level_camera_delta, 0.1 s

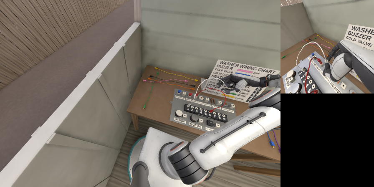R 595 569 413, -64 75 -19, -18 10 98, 0, tips 23 52 154, 26 81 157, 9 64 89, -15 61 80, -31 59 72. Base. Head 22 56. Camera 751, 0 83 55, 100 0 0

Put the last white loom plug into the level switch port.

R499558500510485498501t505527485i506473483m500500500r500500500l501500500 B500500500
